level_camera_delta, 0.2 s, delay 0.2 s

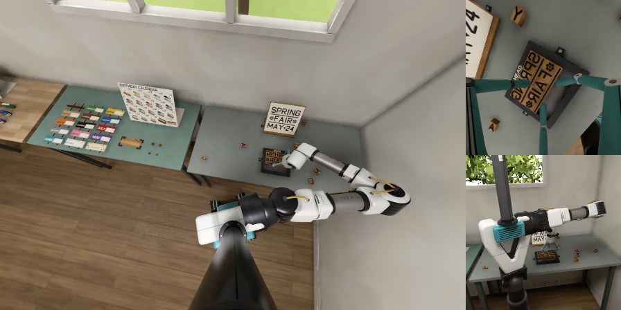R 344 1039 355, 7 95 30, -21 31 -93, 57, tips 0 -35 179, 31 17 180, -30 17 179. Base. Camera 1123, -1 93 36, 100 1 0

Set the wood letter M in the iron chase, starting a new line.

R606517484487520504499i500499500m500500500
